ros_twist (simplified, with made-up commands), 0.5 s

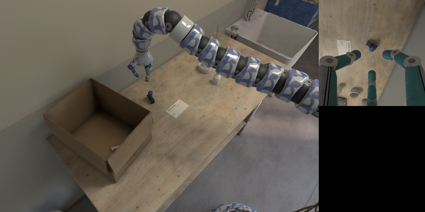R 903 21 1144, 0 0 -100, 95 -32 0, 50, tips 0 -33 147, 28 16 147, -29 17 147. Camera 292 519 1871, 44 -44 -78, -70 -72 1

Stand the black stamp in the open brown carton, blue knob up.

twist: {linear: {x: 0.012, y: -0.060, z: -0.066}, angular: {x: 0.00, y: 0.00, z: 0.00}}
gripper: {position: 0.050}
thumb: {thumb_x: 0.000, thumb_y: 0.000, thumb_z: 0.000}
index: {index_x: 0.000, index_y: 0.000, index_z: 0.000}
middle: {middle_x: 0.000, middle_y: 0.000, middle_z: 0.000}
